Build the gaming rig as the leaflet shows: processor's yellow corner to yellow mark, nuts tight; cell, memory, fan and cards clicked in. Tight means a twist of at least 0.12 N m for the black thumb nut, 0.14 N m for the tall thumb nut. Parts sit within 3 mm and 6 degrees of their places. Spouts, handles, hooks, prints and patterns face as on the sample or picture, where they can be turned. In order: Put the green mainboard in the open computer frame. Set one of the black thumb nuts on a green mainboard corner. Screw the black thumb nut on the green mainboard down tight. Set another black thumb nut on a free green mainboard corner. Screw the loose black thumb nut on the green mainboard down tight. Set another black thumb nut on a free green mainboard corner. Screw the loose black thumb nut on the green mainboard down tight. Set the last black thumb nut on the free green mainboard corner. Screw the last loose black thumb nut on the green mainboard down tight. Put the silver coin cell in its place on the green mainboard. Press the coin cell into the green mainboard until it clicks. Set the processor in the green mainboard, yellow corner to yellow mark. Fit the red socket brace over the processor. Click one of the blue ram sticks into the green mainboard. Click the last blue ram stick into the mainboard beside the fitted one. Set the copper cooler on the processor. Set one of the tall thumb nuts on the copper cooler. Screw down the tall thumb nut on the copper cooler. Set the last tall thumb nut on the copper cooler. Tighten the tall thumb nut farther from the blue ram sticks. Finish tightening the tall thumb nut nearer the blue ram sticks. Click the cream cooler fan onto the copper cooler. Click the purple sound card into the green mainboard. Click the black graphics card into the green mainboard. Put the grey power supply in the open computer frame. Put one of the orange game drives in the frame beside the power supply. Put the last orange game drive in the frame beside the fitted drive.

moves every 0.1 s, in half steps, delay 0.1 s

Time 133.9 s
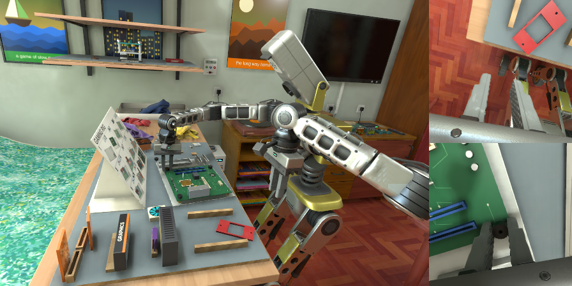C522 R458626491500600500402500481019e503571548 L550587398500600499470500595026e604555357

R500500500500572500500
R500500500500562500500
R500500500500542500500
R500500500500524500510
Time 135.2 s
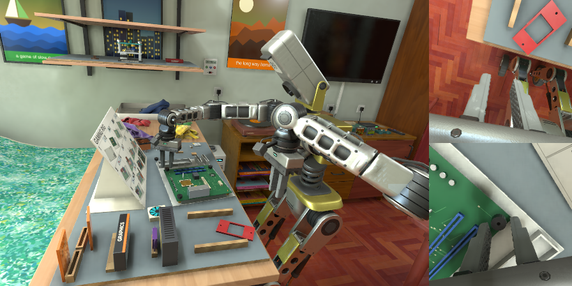C522 R457620493500600500400500507025e503569549 L550587398500600499470500595026e604555357

R481484535500412500500
R481492535500408500500
R481496535500406500500
R482498533500406500500
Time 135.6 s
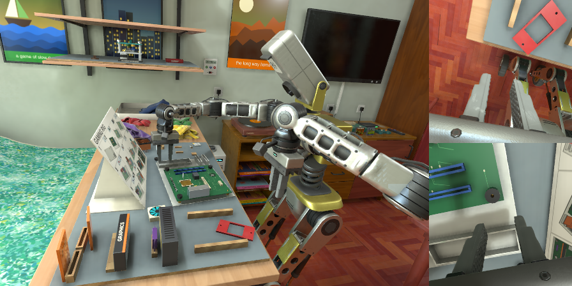C522 R453618501500600500417500444035e503567552 L550587398500600499470500595026e604555357

R483498530500406500500
R483500530500406500500
R483500530500406500500
R485500529500406500500
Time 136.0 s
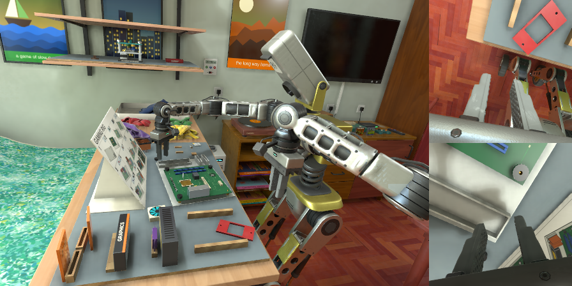C522 R449618507500600500472500404035e503566554 L550587398500600499470500595026e604555357

R485500529500406500500
R485500529500406500500
R483500530500406500500
R483500530500406500500
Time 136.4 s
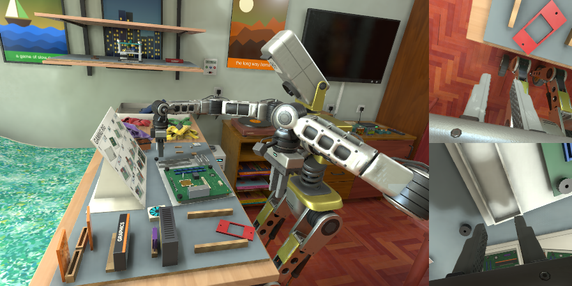C522 R446617514500600500540500408035e504566556 L550587398500600499470500595026e604555357

R483502530498408501500
R484502532498408501500
R483502534501406502500
R481504535501406502500
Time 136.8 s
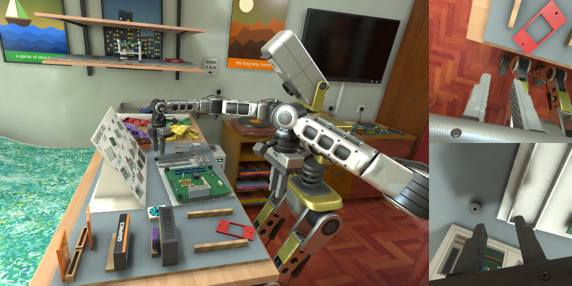C522 R442618521500600500589500454035e504565557 L550587398500600499470500595026e604555357

R480510533500414500500
R481516531500426500500
R488522521500442500500
R494524511500460500500
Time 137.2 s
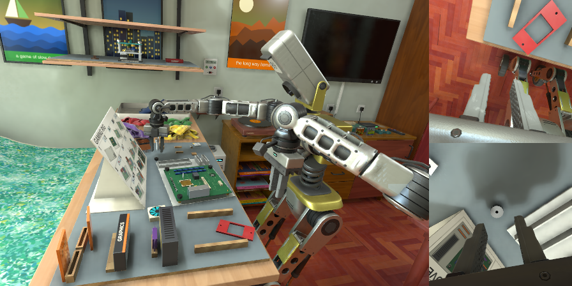C522 R438621527500600500600500507035e504566557 L550587398500600499470500595026e604555357

R498518505500480500500
hold
hold
hold
R498518496
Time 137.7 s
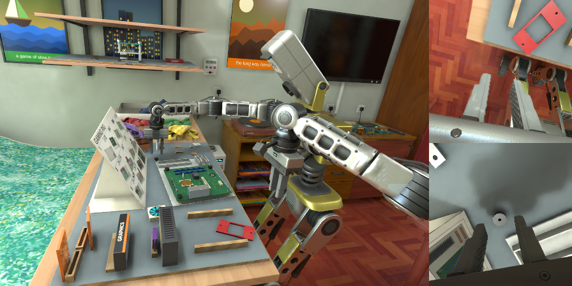C522 R438623528500600500599500516035e504567557 L550587398500600499470500595026e604555357

R498536496
R498542496
R499534498
R499520498
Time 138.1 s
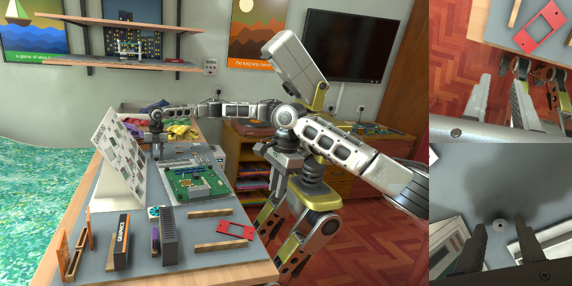C522 R438630527500600500599500516035e504571555 L550587398500600499470500595026e604555357

hold
hold
R501500502501500502465
hold
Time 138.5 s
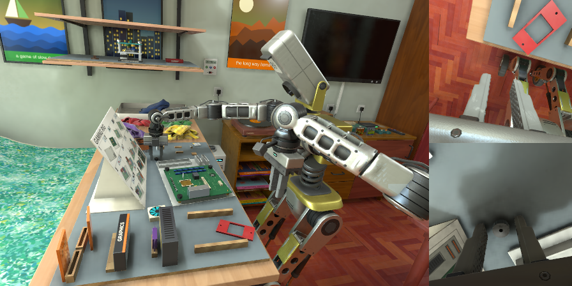C522 R438632527500600500599500516033e504571555 L550587398500600499470500595026e604555357

hold
hold
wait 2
R506470495500490500500
R516442486500478500500
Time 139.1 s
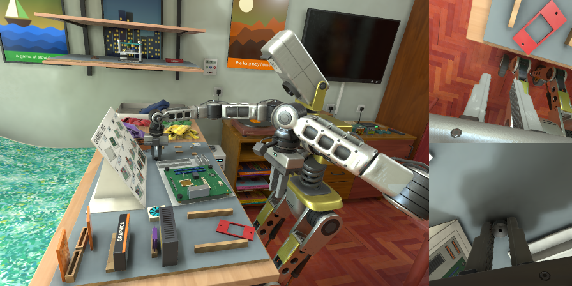C522 R438631527500600500599500516018e504570556 L550587398500600499470500595026e604555357

R545438464500460500500
R573454442501440497500
R588474433501426497500
R589486430499420498500
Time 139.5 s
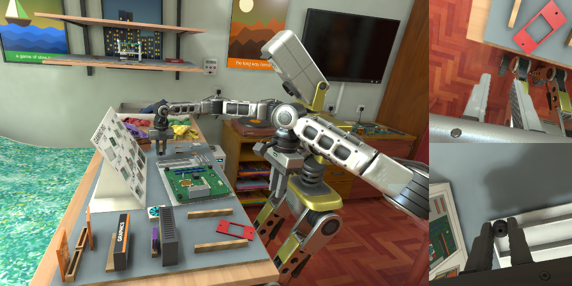C522 R449620518499600500587500550018e506566563 L550587398500600499470500595026e604555357

R588494433499414498500
R586496434499412498500
R584498433499410498500e495492489
R582498434499410498500e493494481
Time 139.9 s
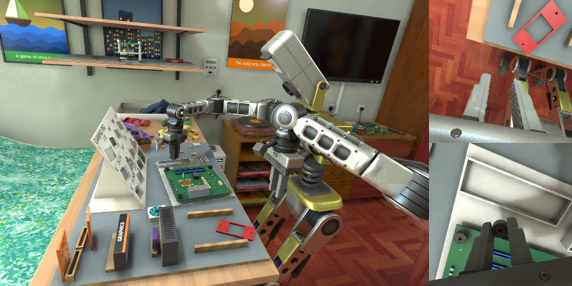C522 R468618504500600500540500591018e506566564 L550587398500600499470500595026e604555357

R579496437500410500500
R580496439500410500500
R582498438500410500500
R581496436499412498500
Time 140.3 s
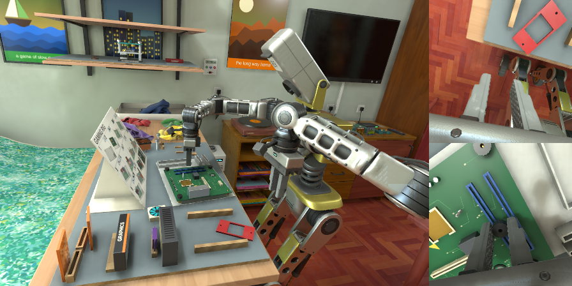C522 R485618490500600500474500597018e504566558 L550587398500600499470501595026e605554357

R581496436499412498500
R582496434500412500500
R585494432500414500500
R587494431500420500500
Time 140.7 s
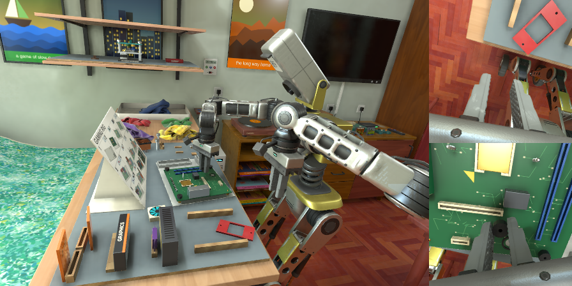C522 R503617476500600500420500561018e502566546 L550587398500600499470501595026e605554357

R586500434500428500500
R580506439500438500500
R559520455499456498500
R534532473499474498500
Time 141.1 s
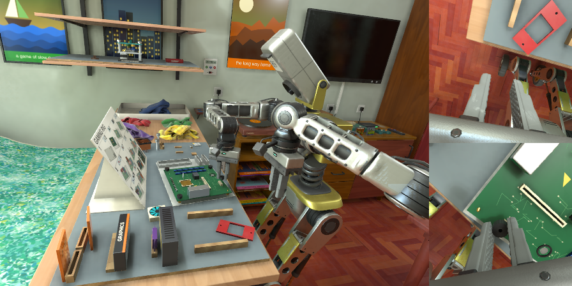C522 R520617462500600500401500514018e502566531 L550587398500600499470501595026e605554357

R514524487500488500500
R505508496500496500500
hold
hold
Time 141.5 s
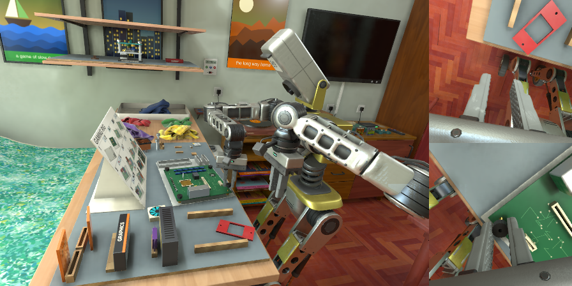C522 R523621460500600500400500505018e503568529 L550587398500600499470500595026e605554357

hold
R498502501
R498506501
R498510501500502500500
